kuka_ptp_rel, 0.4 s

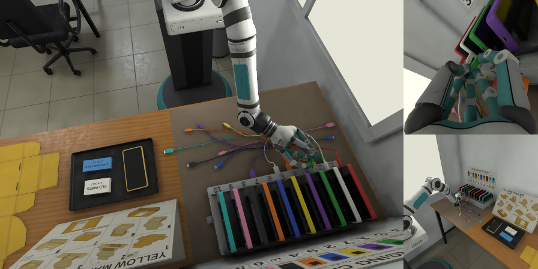R joints -13 60 89 -34 -60 -150, 798 297 916, 74 67 -6, -20 13 -97, 0, tips 0 -11 146, 35 -12 146, 7 4 150, -3 4 150, -8 -5 151. Torso joints 654. Base. Camera 929 -98 1599, -38 6 -92, 20 98 -2

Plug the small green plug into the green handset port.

PTP_REL {A1 0.97, A2 1.96, A3 -3.03, A4 -2.93, A5 -1.61, A6 4.53}
GRIP(2.2)
